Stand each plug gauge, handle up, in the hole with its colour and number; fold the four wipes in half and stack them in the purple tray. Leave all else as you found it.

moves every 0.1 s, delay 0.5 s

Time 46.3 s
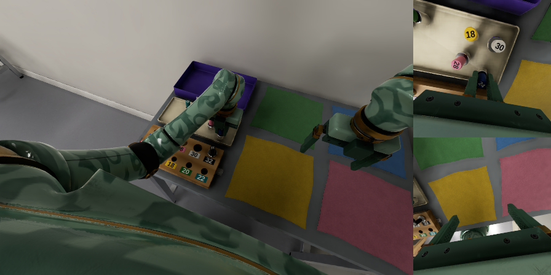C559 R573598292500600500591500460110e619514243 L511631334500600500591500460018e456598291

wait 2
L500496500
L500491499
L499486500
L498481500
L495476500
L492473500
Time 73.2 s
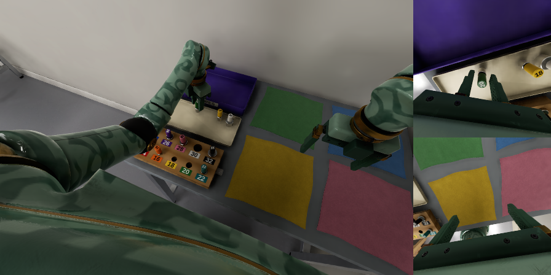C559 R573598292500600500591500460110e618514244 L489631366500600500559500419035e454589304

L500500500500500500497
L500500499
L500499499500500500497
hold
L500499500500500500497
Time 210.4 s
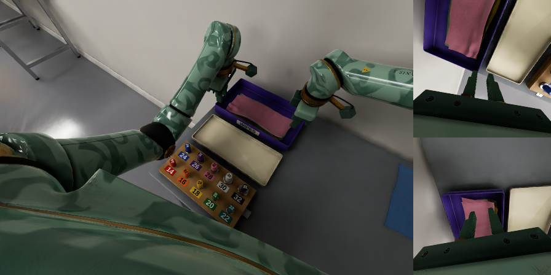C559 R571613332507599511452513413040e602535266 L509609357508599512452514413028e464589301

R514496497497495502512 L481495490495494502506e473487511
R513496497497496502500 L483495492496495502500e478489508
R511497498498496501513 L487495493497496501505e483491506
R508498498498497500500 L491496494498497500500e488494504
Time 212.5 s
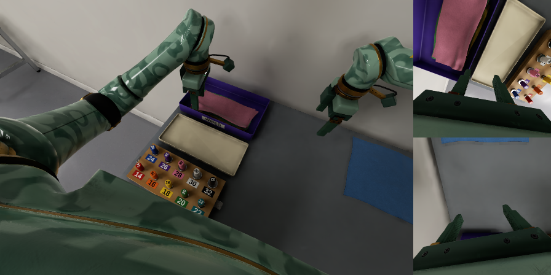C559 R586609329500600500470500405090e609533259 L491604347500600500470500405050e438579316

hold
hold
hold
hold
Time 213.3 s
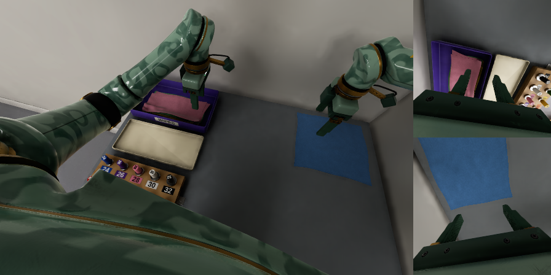C559 R586609329500600500470500405090e606533262 L491604347500600500470500405050e434579315

R503522502
R503524502
R503524502500499500500
R503525502
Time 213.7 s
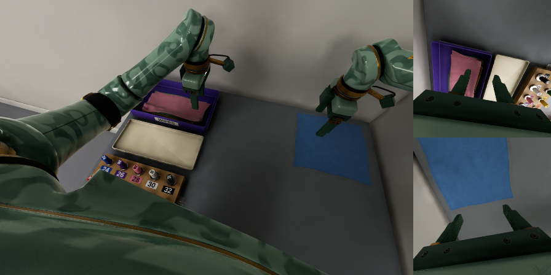C559 R587612330500600500470500405090e605535263 L491604347500600500470500405050e434579315

R502525502
R502525502
R502523501
R501520500
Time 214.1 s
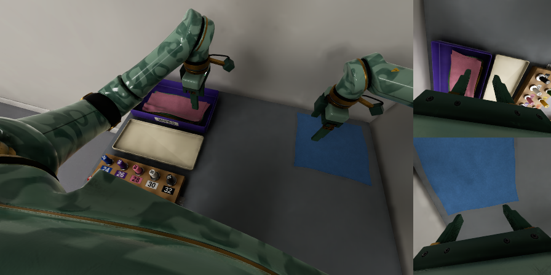C559 R588622330500600500470500405090e603541264 L491604347500600500470500405050e433579315

R500515500
R500510500
R500507500
R500505500
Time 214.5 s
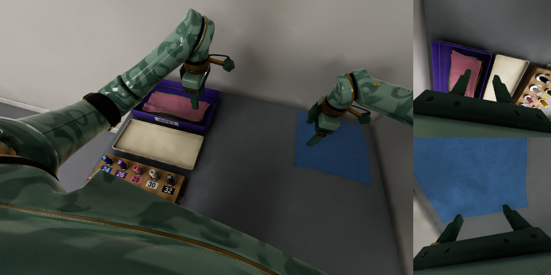C559 R589633331499600500471499404090e598548266 L491604347500600500470500405050e433579315

R500503500
R500502499
hold
hold
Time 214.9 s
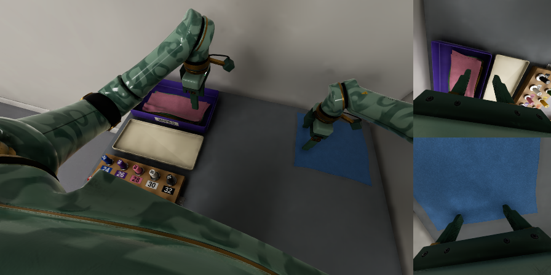C559 R589639331500600500470500404090e596552267 L491604347500600500470500405050e433579315

R500501500
R499502500
R498502500
R497502500
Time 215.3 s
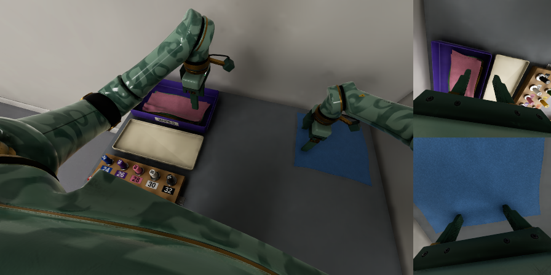C559 R589640332500600500470500404090e596553267 L491604347500600500470500405050e433579315

R494502500
R491502500
R489502501
R489502501
R488502501
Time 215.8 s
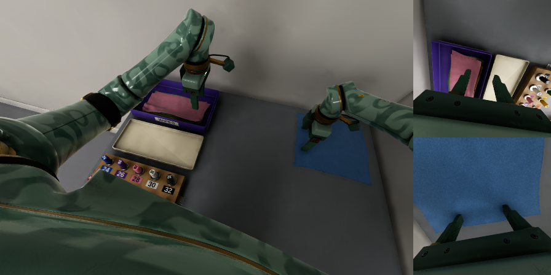C559 R589640332500600500470500404090e595553267 L491604347500600500470500405050e433579315

R487502501
R486502501
R486502501
R487502501
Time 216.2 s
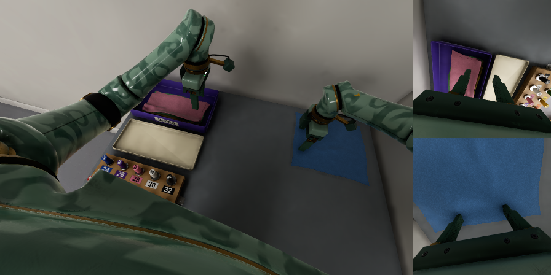C559 R586640332500600500471500404090e594553268 L491604347500600500470500405050e433579315

R488502501
R490502500
R492502500
R494502500
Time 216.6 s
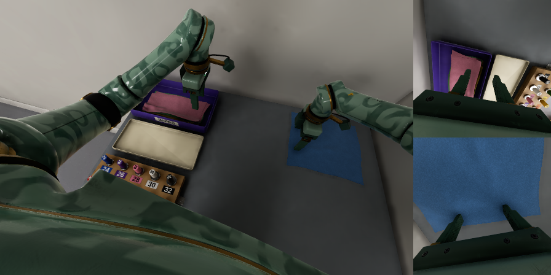C559 R581640333500600500471500404090e593553269 L491604347500600500470500405050e433579315

hold
hold
hold
R496502500
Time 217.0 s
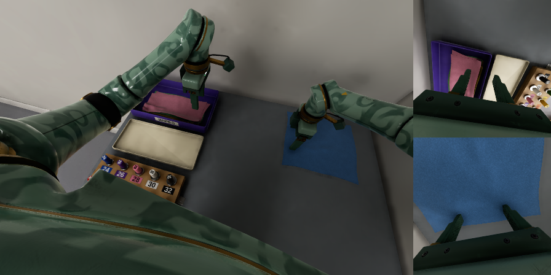C559 R578640333500600500471500404090e592553269 L491604347500600500470500405050e433579315

R495502500
R492502500
R490502500
R488502501
R486502501
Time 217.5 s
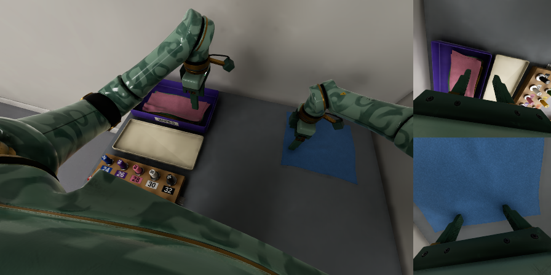C559 R577640333500600500471500404090e591553270 L491604347500600500470500405050e433579315

R485502501
R484502501
R483502501
R483502501
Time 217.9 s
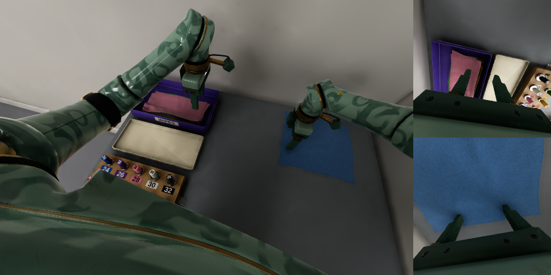C559 R574640333500600500471500404090e590553270 L491604347500600500470500405050e433579315

R483502501
R483502501
R484502501
R484502501
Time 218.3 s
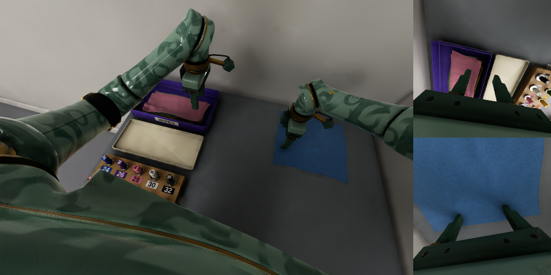C559 R569640334500600500471500404090e588553272 L491604347500600500470500405050e433579315

R483502501
R484502501
R484502501
R484502501
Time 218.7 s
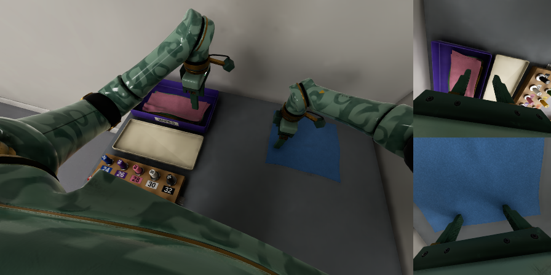C559 R563640335500600499471499404090e584553273 L491604347500600500470500405050e433579315

R483502501
R483502501
R484502501
R484502501
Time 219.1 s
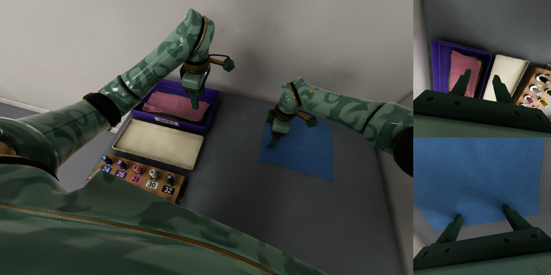C559 R557640335500600499471499404090e581554275 L491604347500600500470500405050e433579315

R483502501
R483502501
R483502501
R484502501
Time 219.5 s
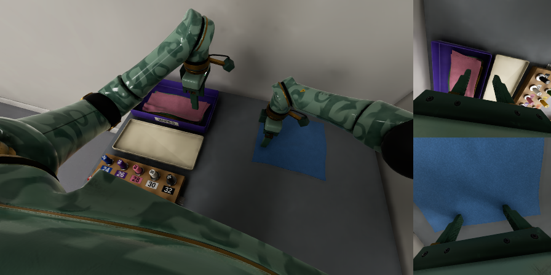C559 R551640336500600499471499404090e577554276 L491604347500600500470500405050e433579315

R483502502
R484502502
R484502501
R485502501
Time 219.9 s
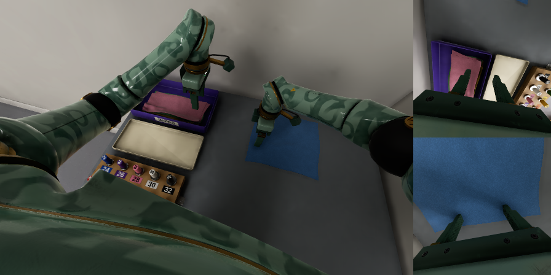C559 R545640336500600499471499404090e573554277 L491604347500600500470500405050e433579315

R487502500
R489502500
R491502500
R493502500
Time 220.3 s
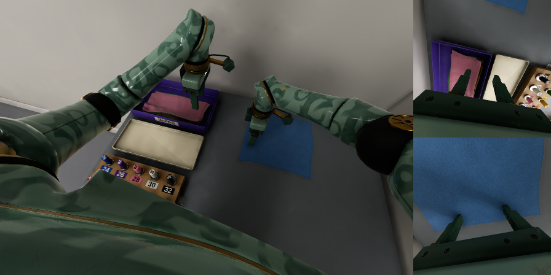C559 R539640337500600499471499404090e568555278 L491604347500600500470500405050e433579315

R495502500
hold
hold
hold
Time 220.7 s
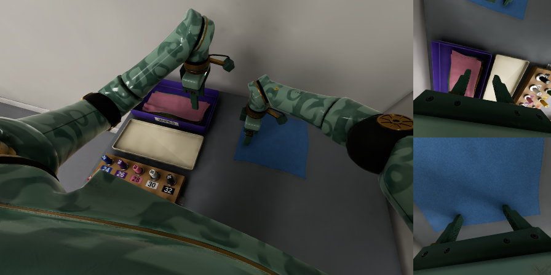C559 R535640337500600499471499404090e565555279 L491604347500600500470500405050e433579315

R498499500
R498496499
R499491500
R500486500
R501482499 L503500499
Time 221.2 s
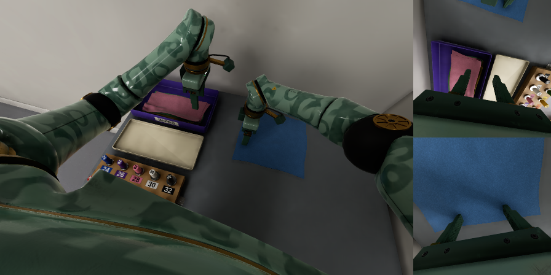C559 R535640338500600499471499404090e564555279 L491604347500600500470500405050e433579315

R504481498 L507501498
R511481496 L512502498
R517484494500500500494 L516503497
R522490493 L520504496
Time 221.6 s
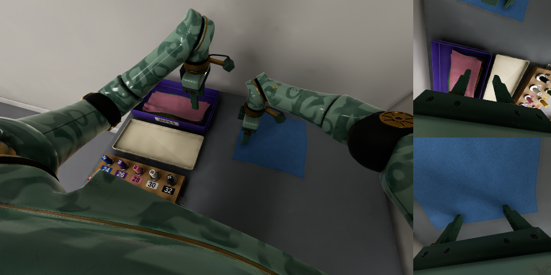C559 R534637338500600500470500404090e566553279 L491604347500600500470500405050e433579315

R525496492500500500490 L524505495
R526500491 L527506495
R527500491499500500494 L529506495
R526500491 L529506495
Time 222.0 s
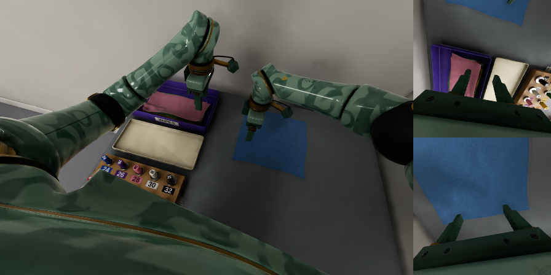C559 R538629336500600500471500404089e574547279 L496605346500600500470500405050e438579315

R526500491500500500495 L529506494
R526500491 L528508494
R527500492500500500494 L528509494
R526500492 L527512494e526503488
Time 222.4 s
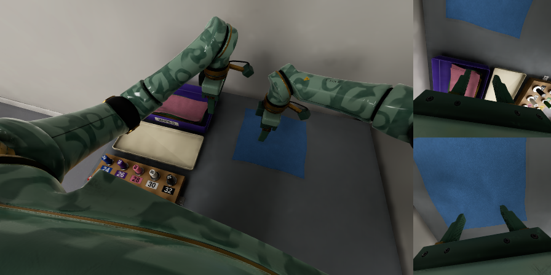C559 R549628333500600500471500404073e584545275 L507608344499600500470500405050e448581313

R526500491499500500494 L526514495e525503487
R526500491 L524517495e525505484
R526500491500500500494 L522519495e524506482
R524499492 L520520495e521504483
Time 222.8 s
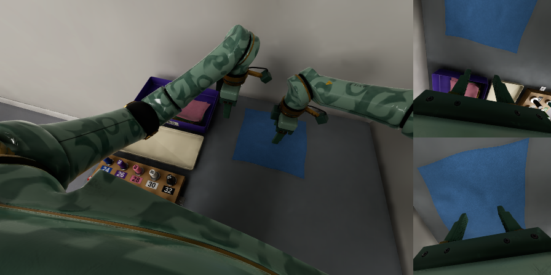C559 R561628329500600501471501404062e593544271 L519611342499600500470499405050e460582309

R520499493 L517520496
R517500495 L513518496
R514500495 L511515497
R510500496 L508510498501499500500
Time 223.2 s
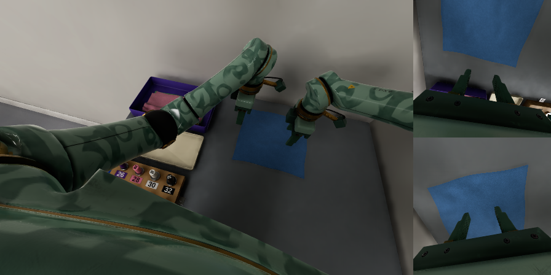C559 R572628326500600500471500404050e600543266 L530618340499600499470499405050e471583303

R507499498 L505507498
R504499499 L502503499
hold
hold
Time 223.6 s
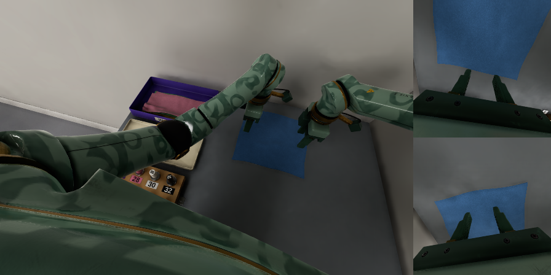C559 R580629324500600500471500404050e605542262 L536626339499600500470499405050e478584297

R500503500 L501503501
R501507500 L502507501
R502511500 L502511501
R502514500 L502514500
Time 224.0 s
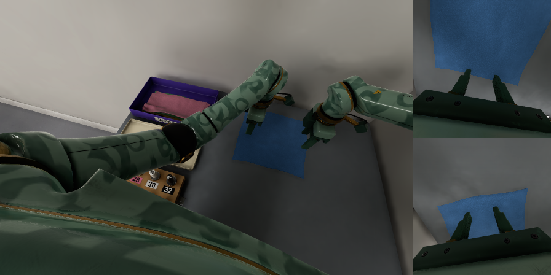C559 R582629323500600500471500404050e605542262 L538628338499600500471500404050e480584296

R501515500 L501515500
R500515500 L500514500
R499513500 L500512500
R500509500 L500509500
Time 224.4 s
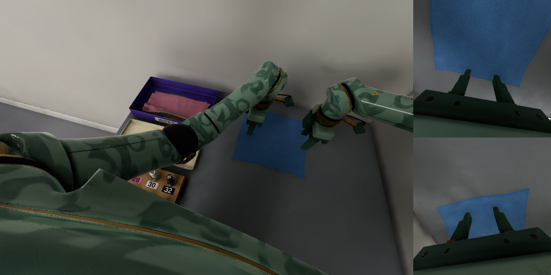C559 R582631323500600500471500404050e605544262 L539631339499600500471500404050e481584295

R500506499 L500507500
R500505499 L500505499
R500503500 L499503499
R500502500 L499502500
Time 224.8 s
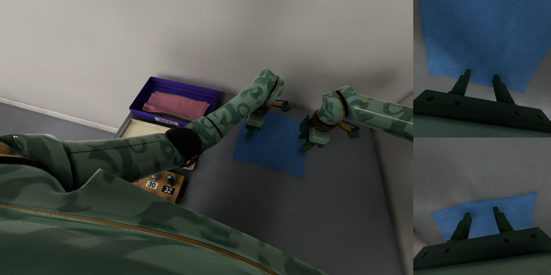C559 R582638323500600500471500404050e603548262 L539637339499600500471500404050e483584293

hold
hold
R500502500500500500494 L499501500500500500494
hold
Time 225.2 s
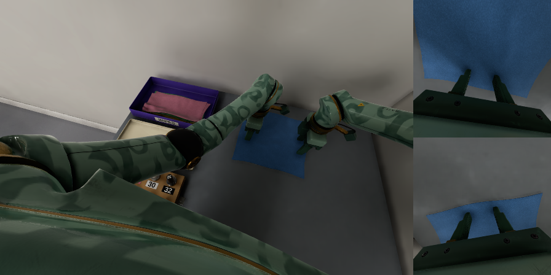C559 R582640323500600500471500404050e602550263 L539639339499600500471500404050e483584292

hold
hold
R500502500500500500494 L500502500499500500494
hold
hold
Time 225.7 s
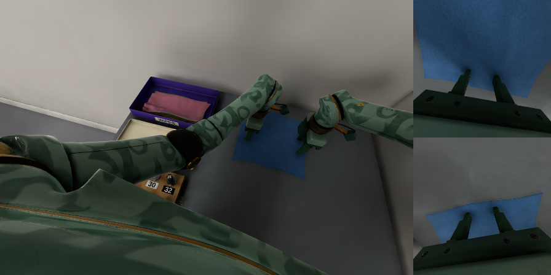C559 R583640323500600500471500404044e602550263 L539639339500600501470501404044e483585292

R500502500501500500493 L499502499500500500494
hold
hold
hold
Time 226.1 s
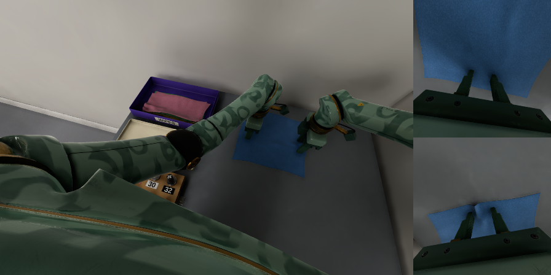C559 R583640324500600499471499404039e602550263 L539639339500600500470500404038e484584293

R500502500500500500494 L499502499499500501494
hold
hold
hold
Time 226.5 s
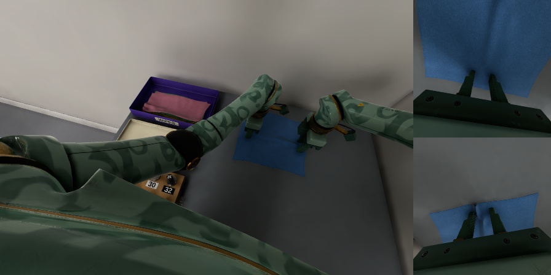C559 R582640323500600500471500404032e602550263 L539639339500600501470501405032e483585292

R500502501500500500493 L500502500500500500494
hold
L499502499499500500497
hold
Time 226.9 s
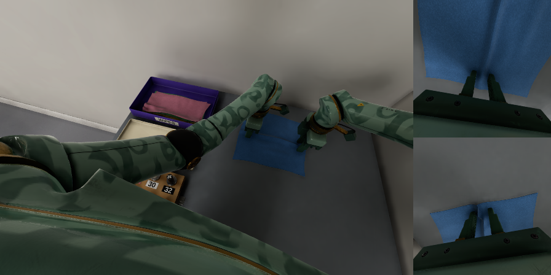C559 R582640323500600500471500404027e602550263 L539639339500600500470500405026e484584292

R500502500501500500494 L499502499500500500496
hold
hold
hold
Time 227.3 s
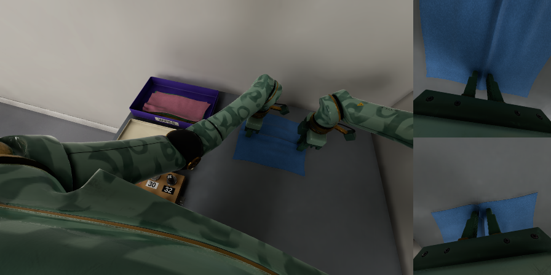C559 R582640324500600499470499404020e602550263 L539639339500600500470500405018e484584292

L499502500499500501497
L499502500499500501496
hold
L499502499500500500503
R500502500500500500493 L499502499500500500495
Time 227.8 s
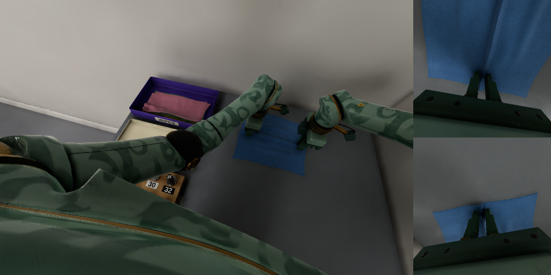C559 R582640324500600500470500404014e602550263 L539639339500600501470501405014e483585292

R500502500500500500493 L499502499500500500494
R500502500500500500495
L499502500499500501495
hold
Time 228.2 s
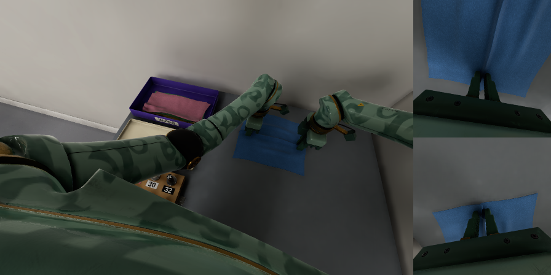C559 R582640324500600500470500404014e602550263 L539639339500600500470500405011e483584292

hold
hold
hold
R500499499 L499499500
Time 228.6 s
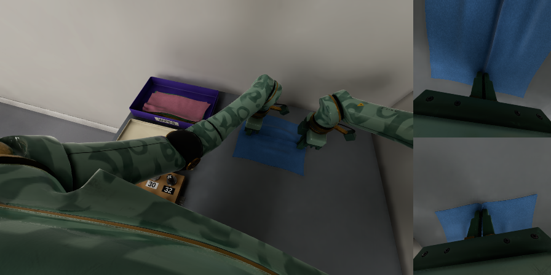C559 R582640324500600500470500404002e602550263 L539639339500600501470501405003e484584292

R500496499 L500496500
R501491500 L500491500e496500504
R501486499 L499486499e495500505
R500483499 L499483500e495499505
R500481500 L500480500e497497506
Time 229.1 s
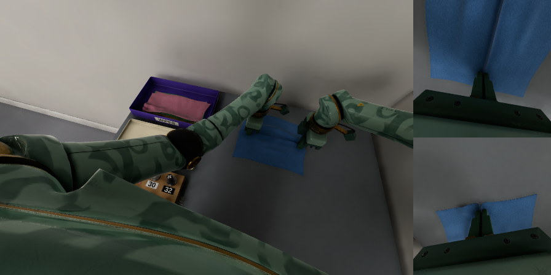C559 R582640324500600500471500404002e602550263 L539639339500600500470500405002e484584292

R500478500 L500477500500499500500e497496507
R500474499 L500475500500500500500e496495509
R499471498501501499500 L500472501501501499500e495494510
R498469497503503498500 L500469502503503498500e494494511
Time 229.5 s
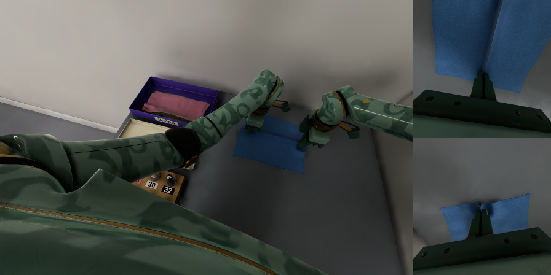C559 R582635323500600500470500404002e604546262 L539634339500600500470500405002e482584294

R498469496505505498500 L501468503505505498500e493495511
R498468496506506497500 L501468504506506497500e493495512
R497469497506506497500 L501469506506506497500e493494512
R495469500506506497500 L499469510506506497500e493492513
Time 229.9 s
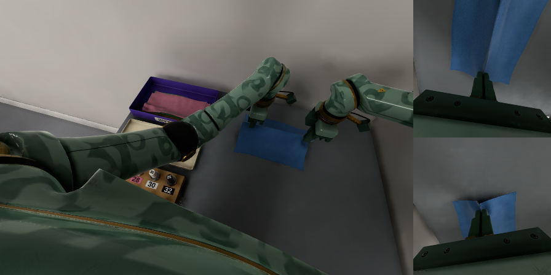C559 R582624323500600501470501405002e607539261 L539623339500600501470501405002e480582298

R492473506506506497500 L496472515507506497500e492493512
R489476512507506496500 L493476521507506496500e490494511
R485482517507506496500 L490482526507506496500
R484487520507506496500 L488488529507506496500
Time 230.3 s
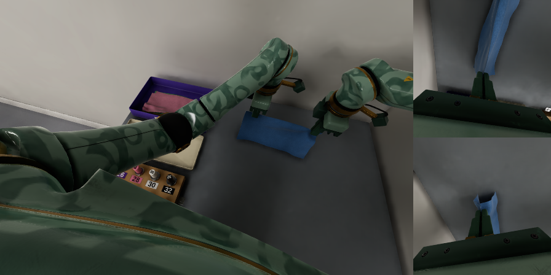C559 R582610322505599510463511408002e611531256 L540610341505599509463511408002e477580303

R483490522507506496500 L488491531507506497500e495502501
R483491523507506497500 L488492531507505497500e498503499
R484492521507505497500 L488493528507505497500e499503498
R485493519506505497500 L489493526507505497500e501503497
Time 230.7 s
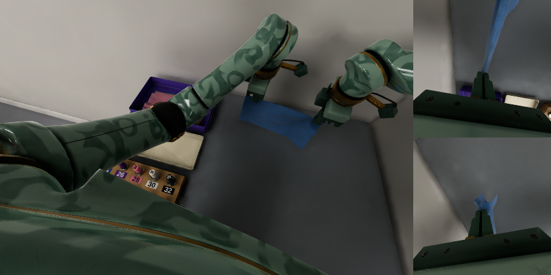C559 R577600326511598519456522413002e610525258 L537600349512598518455522413002e473578307

R487494517506505497500 L491494523506505497500e504502496
R489495515505504497500 L492495520505504498500e505501496
R491495512504503498500 L493495517504503499500e503500498
R492495510504503498500 L494496514504502499500e500500501
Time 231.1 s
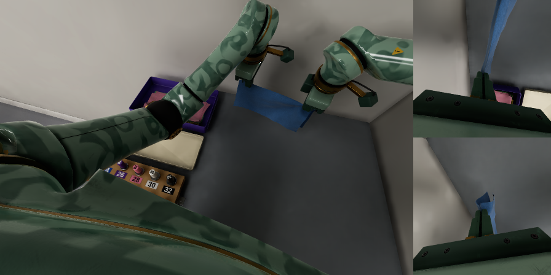C559 R570597336518595526450532420002e602524265 L532596362518595526450532420002e472578308

R494496507 L496497510503502499500
R496498505502501499500 L497497507502502499500
hold
R499499500
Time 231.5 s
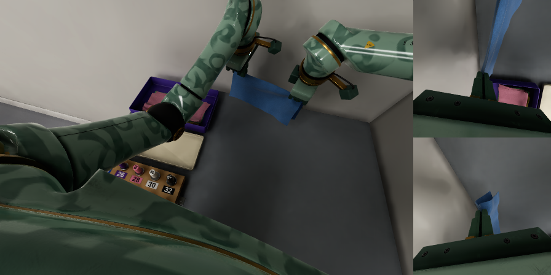C559 R565595343523592531446539425002e596524270 L529594371523592531446539425002e473578307

hold
hold
hold
hold
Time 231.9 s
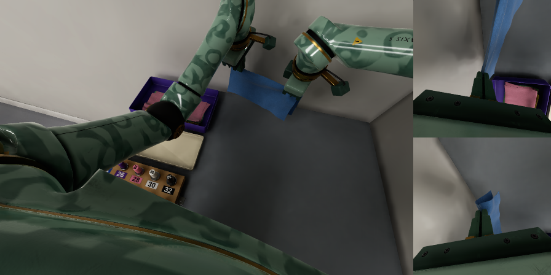C559 R563594345525591534445542428002e593524271 L528593375525591533445542428002e473578307

hold
hold
hold
hold
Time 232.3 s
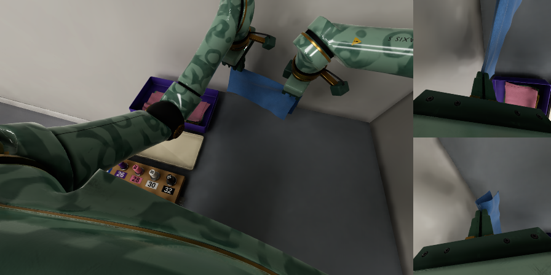C559 R563594345525591534445542428002e593523271 L528593375525591533445542428002e473578307

hold
hold
B500501502
B498507513
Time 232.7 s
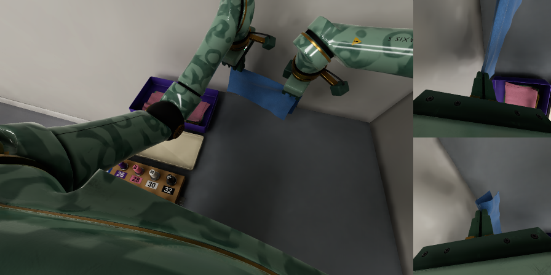C559 R563594345525591534445542428002e593523271 L528593375525591533445542428002e473578307

B495516529
B492524545
B490530558
B489534566
